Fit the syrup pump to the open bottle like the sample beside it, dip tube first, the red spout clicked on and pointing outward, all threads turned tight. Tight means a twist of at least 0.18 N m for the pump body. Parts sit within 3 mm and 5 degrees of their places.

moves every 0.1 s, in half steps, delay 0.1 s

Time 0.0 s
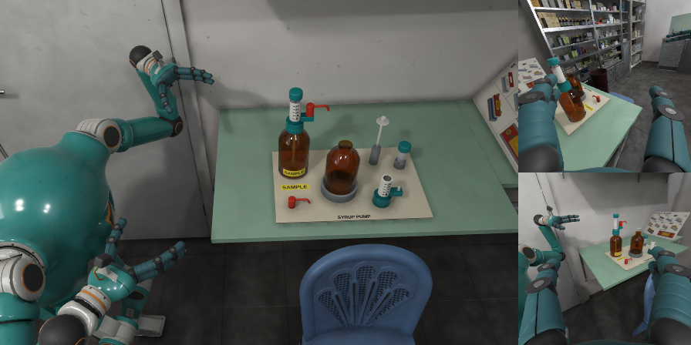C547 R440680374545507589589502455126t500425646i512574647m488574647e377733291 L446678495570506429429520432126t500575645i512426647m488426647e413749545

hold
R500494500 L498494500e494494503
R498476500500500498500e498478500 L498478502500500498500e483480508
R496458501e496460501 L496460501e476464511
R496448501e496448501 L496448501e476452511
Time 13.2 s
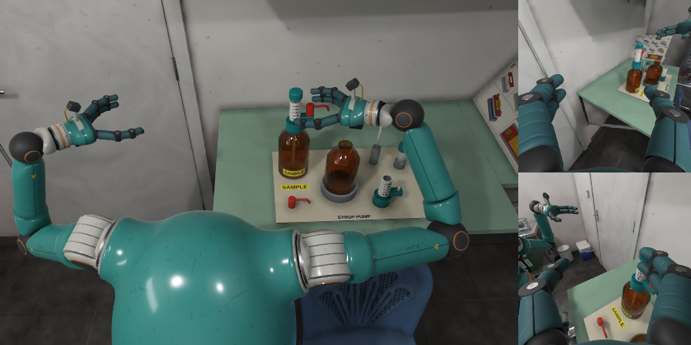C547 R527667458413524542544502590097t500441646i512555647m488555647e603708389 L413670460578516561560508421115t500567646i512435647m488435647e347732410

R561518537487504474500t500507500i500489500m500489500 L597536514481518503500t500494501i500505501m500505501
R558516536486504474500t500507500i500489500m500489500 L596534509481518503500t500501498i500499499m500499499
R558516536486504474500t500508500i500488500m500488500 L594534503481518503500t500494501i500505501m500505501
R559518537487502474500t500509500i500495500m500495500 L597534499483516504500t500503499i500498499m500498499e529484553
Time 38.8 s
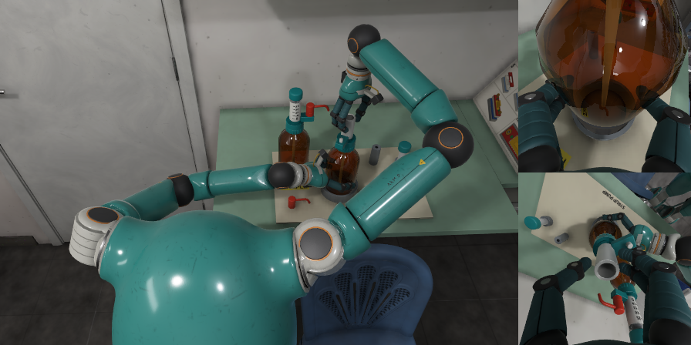C547 R556685466501600500427500432038t500472645i512527647m488527646e590647403 L554734468577547544550498414087t500554645i512450647m488449646e437726446

R500500500500384498500
R498498500500388498500
R498500500500404500500e501506504
R500500500500426500500
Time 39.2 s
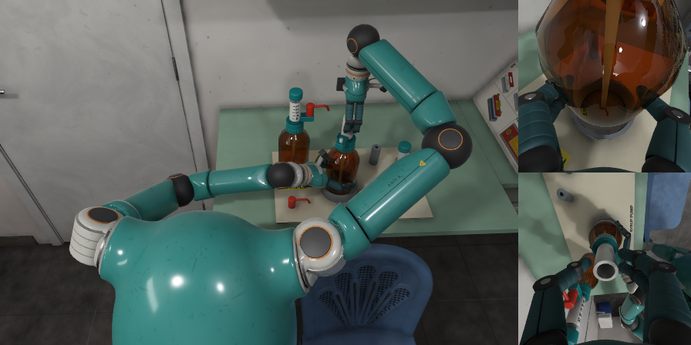C547 R556685466501600500503500400038t500472645i512527647m488527646e590649404 L554734468577547544550498414087t500554645i512450647m488449646e437727446

R500500500500460500500
R500502500500486500500
hold
hold
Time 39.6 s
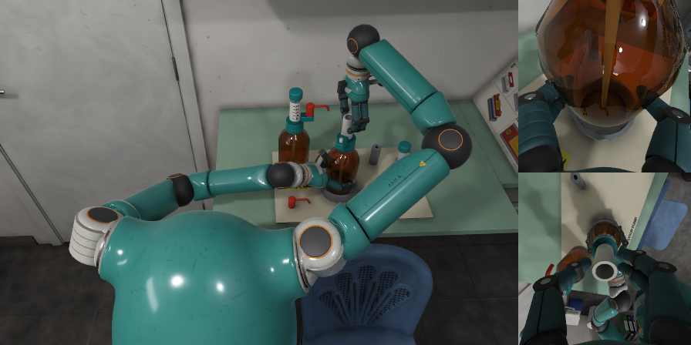C547 R556685466501600500529500404038t500472645i512527647m488527646e590650404 L554734468577547544550498414087t500554645i512450647m488449646e437726446

Rt500503500i500496500m500496500
Rt500504500i500495500
Rt500504500i500495500m500496500
Rt500504500i500495500m500496500
Rt500504500i500495500m500496500
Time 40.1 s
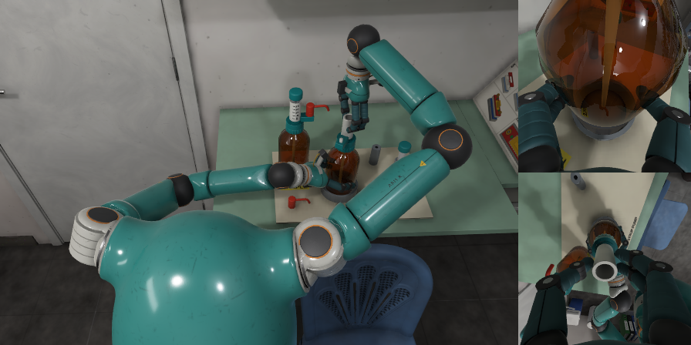C547 R556685466501600500529500404029t500476645i512522647m488523646e591650404 L554734468577547544550498414087t500554645i512450647m488449646e437726446

Rt500499500i500495500m500496500
Ri500495500m500501500
Ri500495500m500501500
Rt500504499i500497499m500497499
Rt500512497i500492497m500490498
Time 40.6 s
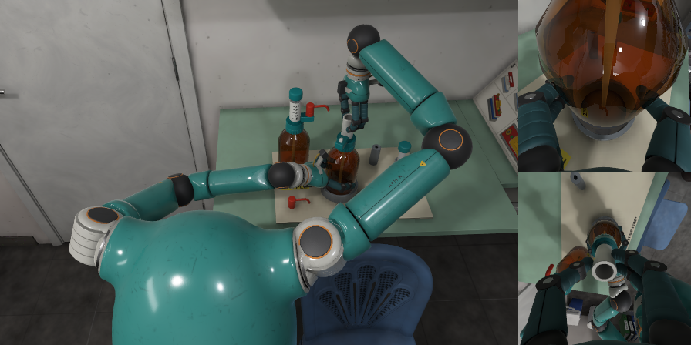C547 R556685466501600500528500404027t500475645i512517647m488522647e591650404 L554734468577547544550498414087t500554645i512450647m488449646e437726446

R500500502500506500500t500513496i500492496m500490497
R500500502500528500500t500510497i500492497m500493498
R500500500500554500500t500512496i500491496m500491497
R500500500500580500500t500514495i500489496m500489496e499492494
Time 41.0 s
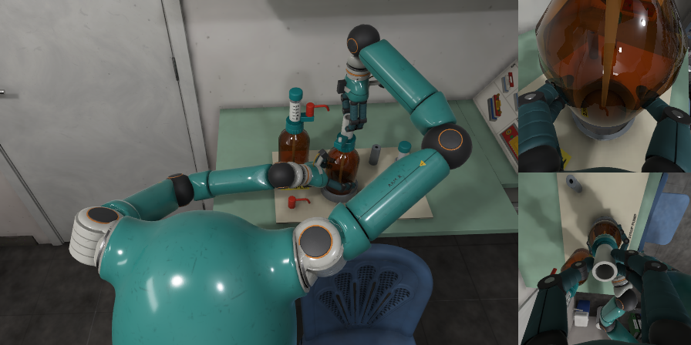C547 R556685466501600500514500401023t500478645i512517646m488520646e590650404 L554734468577547544550498414087t500553645i512450647m488449646e437726446

R500500500500598500500
R500500500500606500500
R502500500500606500500e499492494
R502500500500606502500t500514495i500488496m500488496
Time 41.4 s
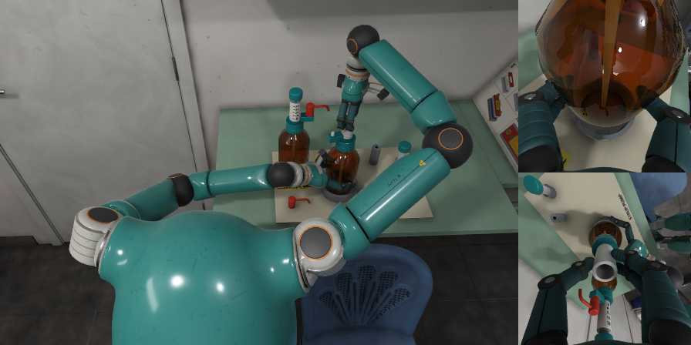C547 R556685466501600500444501417023t500479645i512517646m488519646e590649403 L554734468577547544550498414087t500553645i512450647m488449646e437726446

R502500500500608502500t500516494i500487495m500487496e499492494
R502500500500608500500t500514495i500488496m500488496 L500502500
R500502500500606500500t500516494i500487495m500487496
R500502498500606500500t500515495i500488496m500488496e497488494
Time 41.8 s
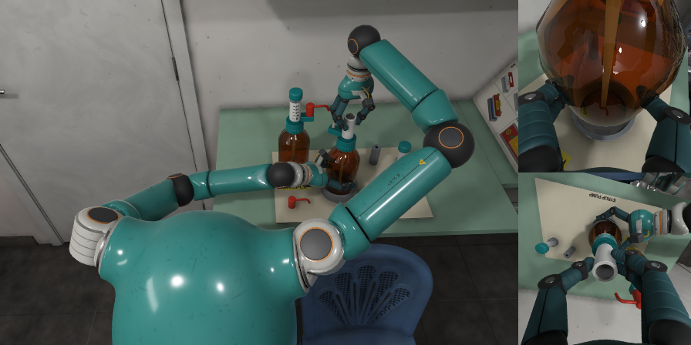C547 R556685466501600500401501484022t500479645i512517646m488520646e590647402 L554734468577547544550498414087t500553645i512450647m488449646e437726446

R500502498498606500500t500516494i500487495m500487495
R500502500498608502500t500518493i500485495m500485495
R502502500500608502500t500519492i500484494m500484494
R502502500500608500500e497490494
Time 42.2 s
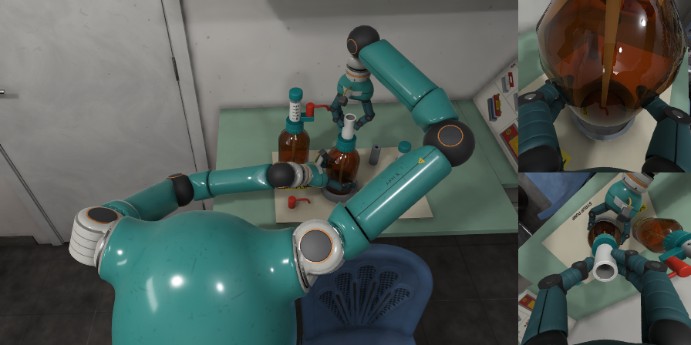C547 R556686466501600500420501560022t500479645i512517646m488519646e589645401 L554734468577546544550498414087t500553645i512450647m488449646e437726446

R500502498500608500500 Lt500463496i500529496
R500502500500606500500
R502502500498606500500e497490495
R502502500498608502500
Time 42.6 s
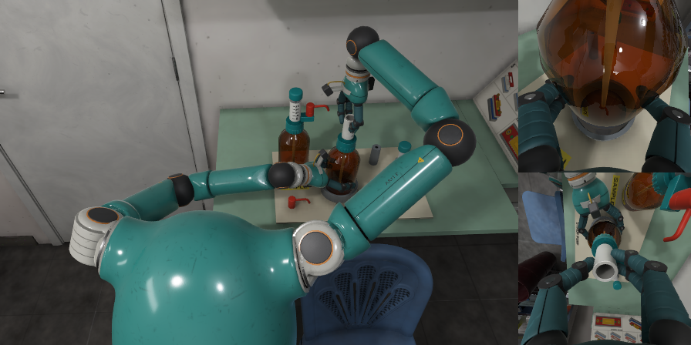C547 R555686466501600500488500599022t500479645i512517646m488519646e589644400 L554734468577546544550499414087t500554645i512450647m488449646e438726446

R500502500500608502500
R500502500500608500500e497492495
R500502500498606500500
R500502500498606500500
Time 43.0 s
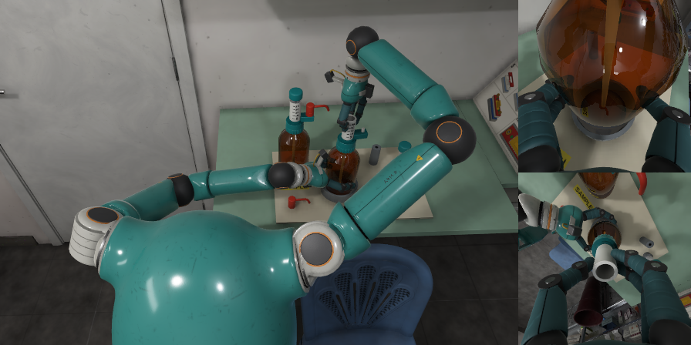C547 R555686466501600500564499577022t500479645i512517646m488519646e588641399 L554734467577546544550499414087t500554645i512450646m488449646e437726446

R500500500500606500500e495488495
R500500500500608502500
R500502500500606502500
R500502500498606500500t500516494i500486495m500486495e493488495
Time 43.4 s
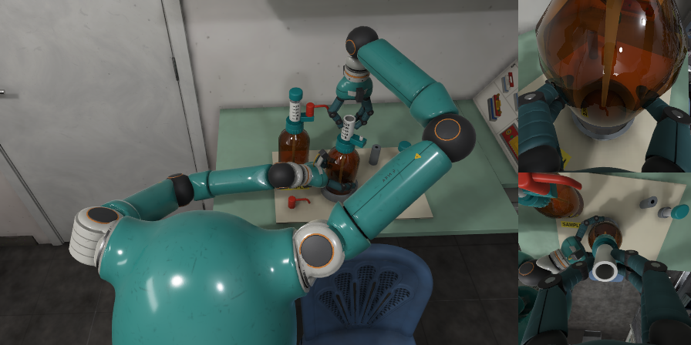C547 R555686466501600500600499506022t500479645i512517646m488519646e587639399 L554734467577547544550498413087t500554645i512450646m488449646e437726446

R500500500498604500500t500518493i500485494m500485495
R500500500500590502500m500484494
R500502500500568502500t500519492
R500500500500538500500t500513495i500489496m500489496
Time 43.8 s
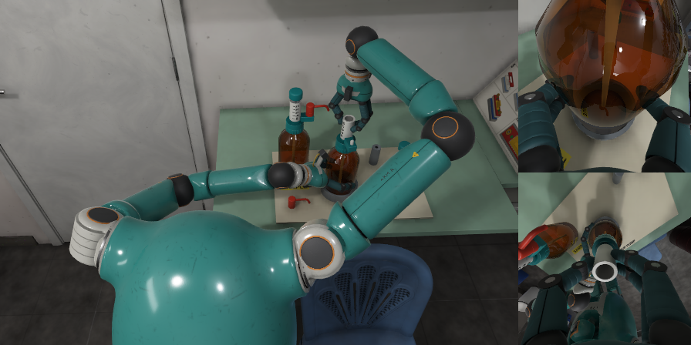C547 R555686466501600500579499439022t500479645i512517646m488519646e586638398 L554734467577547544550498414087t500554645i512450646m488449646e437727446

R498500500500512500500m500488496
R498500500500502500500m500489496
Rt500514495m500488496
Rt500512496i500491497m500490497
Rt500504499i500497499m500497499
Rt500499500i500501500m500501500
Rt500498500i500502500m500502500
Rt500497500i500503500m500503500
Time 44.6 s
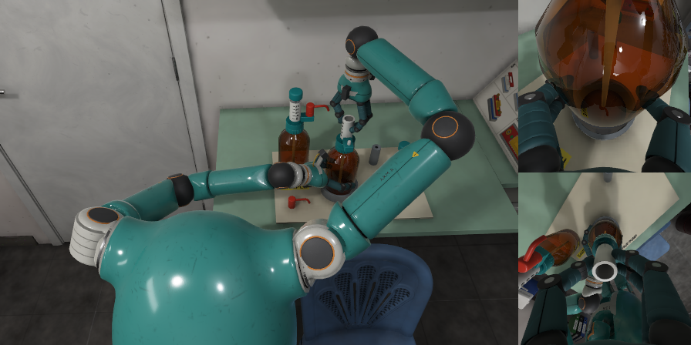C547 R555686466501600500572499431026t500477645i512518646m488521646e586637398 L554734467577547544550498414087t500554645i512450646m488449646e437727446

Rt500496500i500504500m500504500
Rt500496500i500508500m500504500
Ri500508500m500504500
Ri500505500
hold
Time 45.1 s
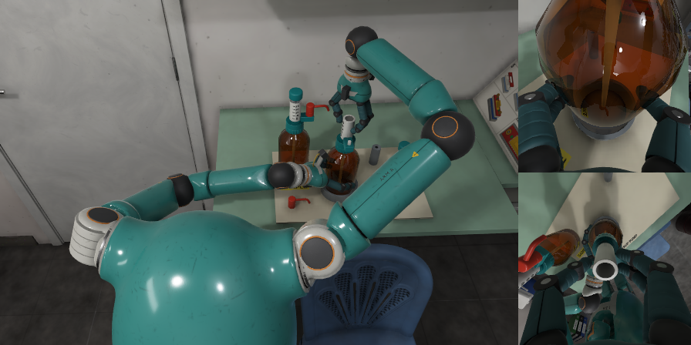C547 R555686466501600500572499431036t500473645i512526647m488525646e586637398 L554734468577547544550498414087t500554645i512450646m488449646e437727446

R502500500500496500500
R500500500500472500500e500498498
R500502500500444500500
R498502500500418500500
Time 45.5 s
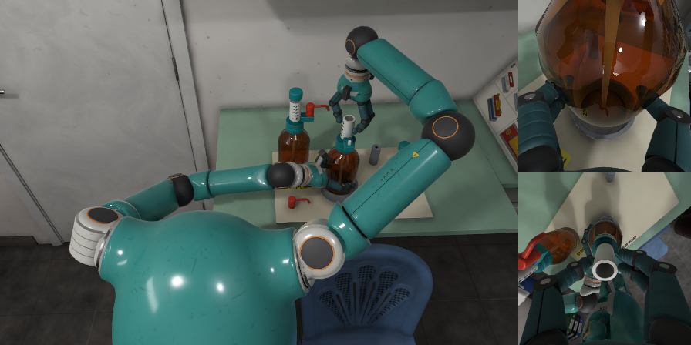C547 R555686466501600500582499443038t500472645i512527647m488527646e586637398 L554734468577547544550498414087t500554645i512450646m488449646e437726446

R500502498500400500500e506510503
R500500498500392500500
R500500498502390498500
R502500498502388498500e506508501
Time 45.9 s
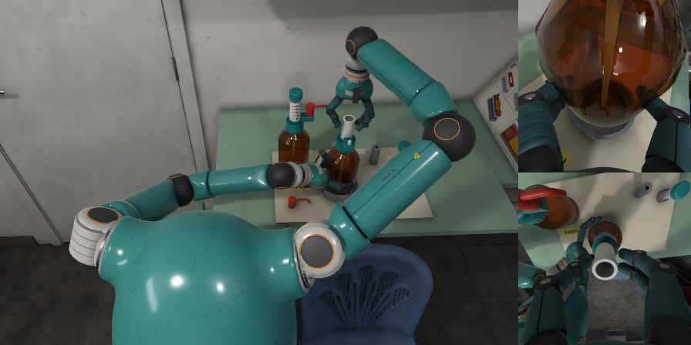C547 R555686466501600500600499504038t500472645i512527647m488527646e587639399 L554734468577547544550498414087t500554645i512450646m488449646e437726446

R502500498500388500500
R500500500500390500500
R502502500500390500500e504508503
R504500501500388498500
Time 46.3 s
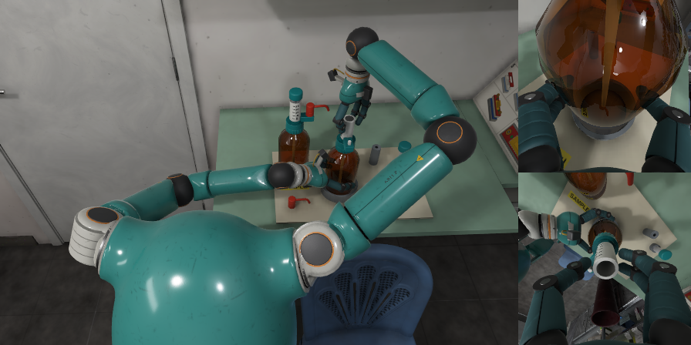C547 R555686465501600500564499577038t500472645i512527647m488527646e588642399 L554734468577547544550498414087t500554645i512450646m488449646e437726446

R502498500500390498500
R502502502500390500500e503510505
R502502502500390500500
R502500502500390500500e501506504
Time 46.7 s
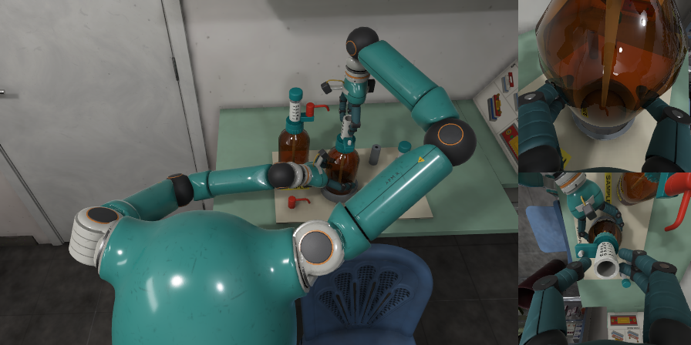C547 R556686465501600500484500599038t500472645i512527647m488527646e589643400 L554734468577547544550498414087t500554645i512450646m488449646e437726446

R502500502500390500500
R500500502500390500500
R500500502500390498500e502506502
R500500502502388498500
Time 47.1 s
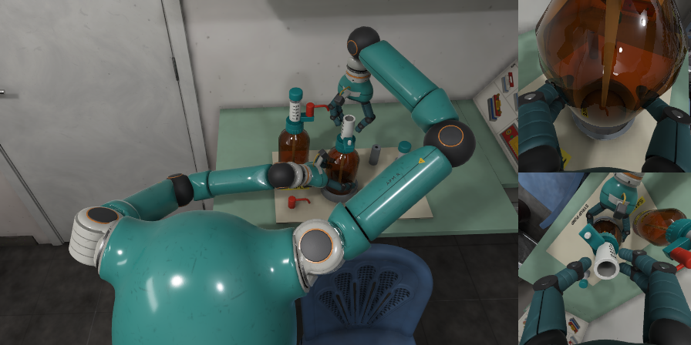C547 R556686466501600500416501555038t500472645i512527647m488527646e590646401 L554734468577547544550498414087t500554645i512450646m488449646e437726446

R498500502500388500500
R500502502500390500500e499504506
R498500502500390500500
R498500500500388498500
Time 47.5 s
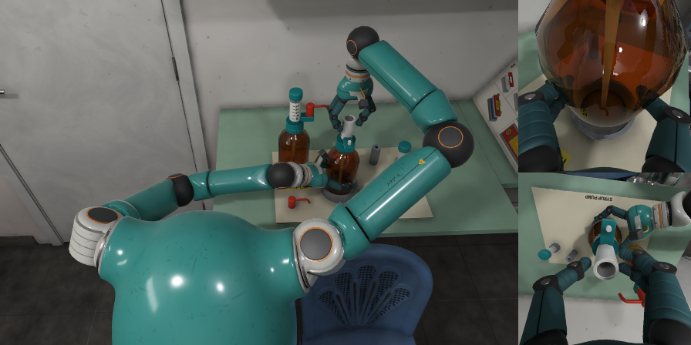C547 R555686466501600500403501474038t500472645i512527647m488527646e590647402 L554734468577547544550498414087t500553645i512450646m488449646e437726446

R498500502502390498500
R498500500500390500500e502506502
R500500500500392500500
R498500500500408500500
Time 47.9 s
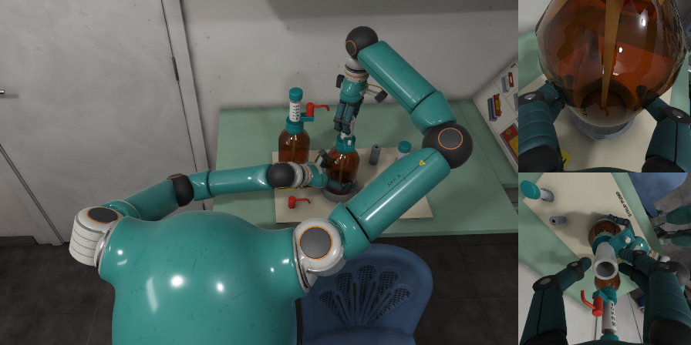C547 R555686466501600500455500411038t500472645i512527647m488527646e590649403 L554734468577547544550498414087t500554645i512450646m488449646e437726446

R500502500500428500500e500500500
R500500500500460500500
hold
R500502500500498500500
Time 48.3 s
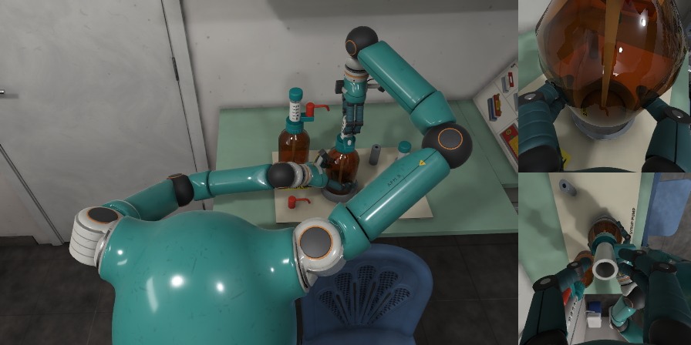C547 R555686466501600500507500400038t500472645i512527647m488527646e590649404 L554734468577547544550498414087t500554645i512450646m488449646e437726446

hold
hold
Rt500503500i500496500m500497500
Rt500504500i500495500m500496500
Ri500495500
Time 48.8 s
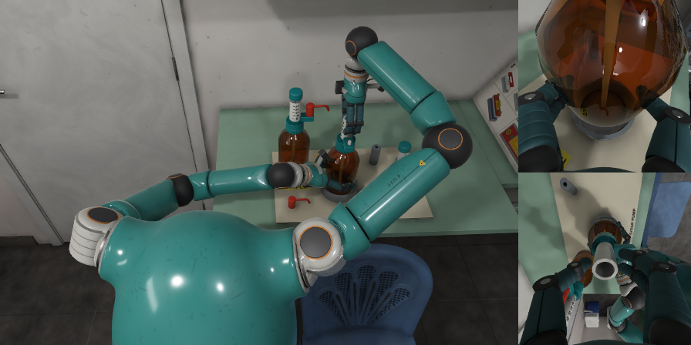C547 R555686466501600500508500400037t500473645i512527647m488527646e590649404 L554734468577547544550498414087t500554645i512450646m488449646e437726446

Rt500504500i500495500m500496500
Rt500504500i500495500m500496500
Rt500504500i500495500m500496500
Rt500499500i500499500m500496500
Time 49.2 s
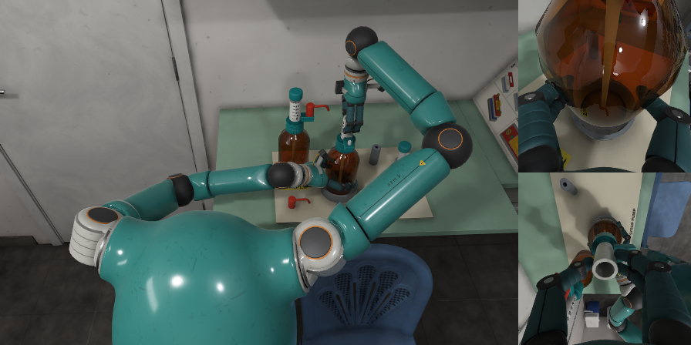C547 R555686466501600500508500400027t500477645i512521647m488522646e590649404 L554734468577547544550498414087t500554645i512450646m488449646e437726446

R500500500i500500499m500496500
Rt500504499i500496499m500499500
Rt500513496i500490497m500494498
Rt500517494i500487496m500491496
Rm500490496
R500500500500504500500i500487496
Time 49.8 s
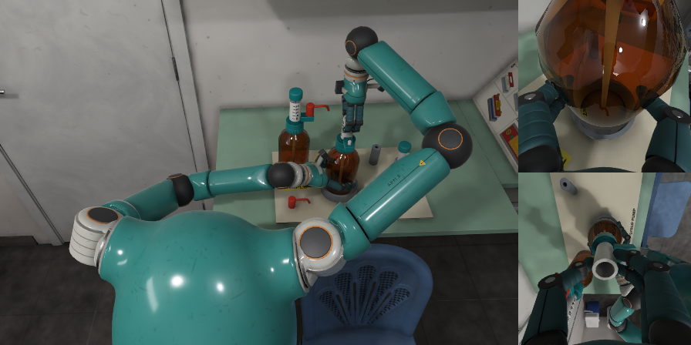C547 R555686466501600500508500400023t500479645i512520646m488518646e590649404 L554734468577547544550498414087t500554645i512450646m488449646e437726446

R500500500500526500500t500516495m500490497
R500500500500552500500t500516494
R502500500500578500500i500486495m500489496
R502500500500596500500
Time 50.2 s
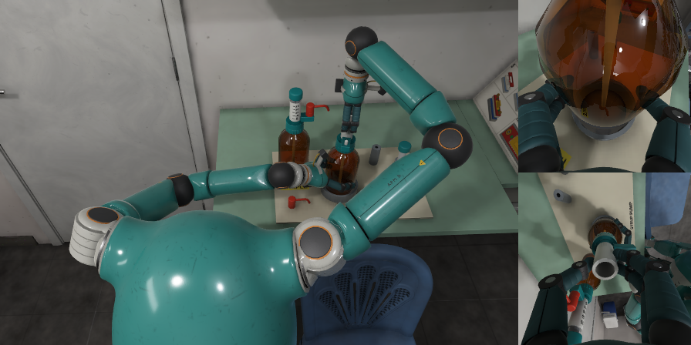C547 R555686466501600500480500402023t500479645i512519646m488518646e590649404 L554734468577547544550498414087t500554645i512450646m488449646e437726446

R502500500500602500500t500517493e497488494
R502500500500604500500i500485495m500488496
R502500500500604502500t500518493
R502500500500602502500
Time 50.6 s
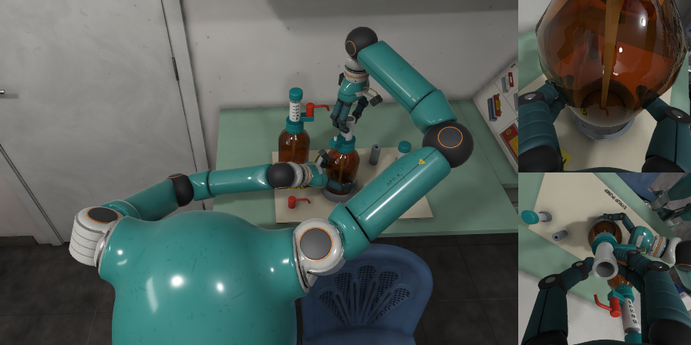C547 R555687466501600500417501444023t500479645i512519646m488518646e590647403 L554734468577547544550498414087t500554645i512450646m488449646e437726446

R502500498500602500500i500484495m500487496e499492494
R502500498500604500500
R502498498500604502500t500519492i500483494m500486495
R502500498498604502500e497490495
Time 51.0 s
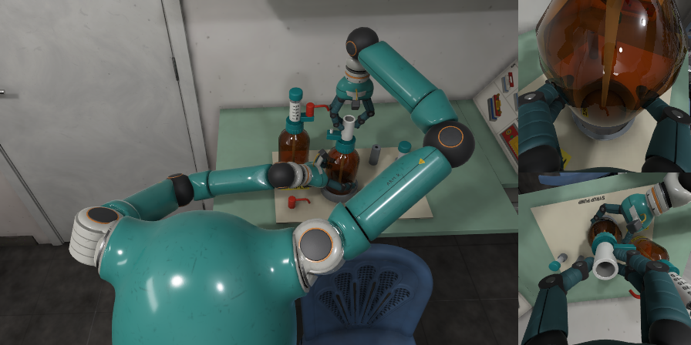C547 R555687466501600500402501518023t500479645i512519647m488518646e590646402 L554734468577547544550498414087t500554645i512450646m488449646e437726446

R500500498498604500500t500520492
R498500498500604500500
R500500498500602500500
R500500498500602500500e497488492
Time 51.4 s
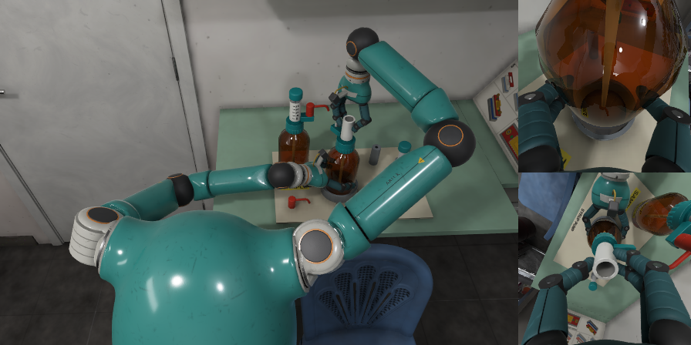C547 R556687466501600500443500582022t500480645i512519647m488518646e589645401 L554734468577547544550498414087t500554645i512450646m488449646e437726446

R498500498500604500500
R498498498500604502500
R498500500500604502500
R498500500498602500500e492486497
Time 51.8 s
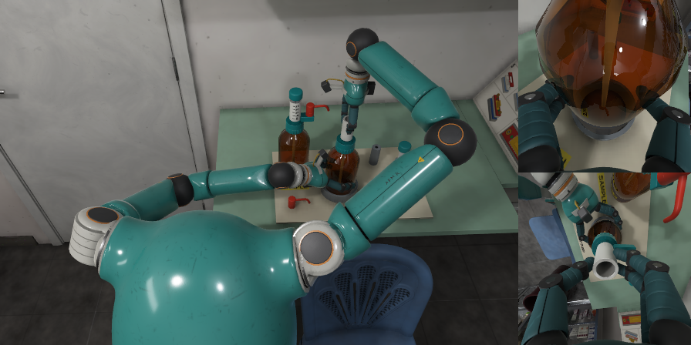C547 R555687465501600500518500598022t500480645i512520647m488518646e589643400 L554734468577547544550498414087t500554645i512450646m488449646e437726446

R496498499498602500500
R496498499500602502500
R498500500500602502500
R498500500500600500500e495488495
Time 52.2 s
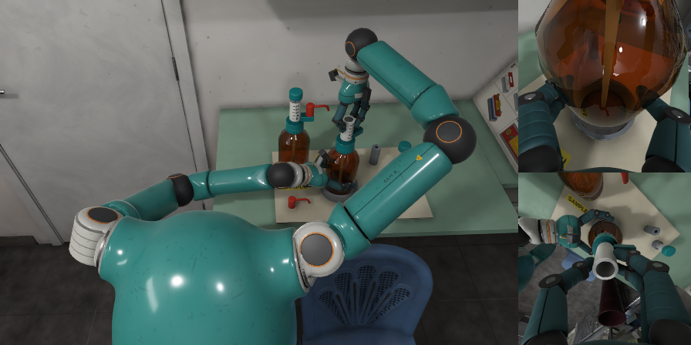C547 R555687465501600500582499557022t500480645i512520647m488518646e588641399 L554734468577547544550498414087t500554645i512450646m488449646e437726446

R498498500500586500500
R498498500500570500500
R500500502500554502500
R498498502500542502500
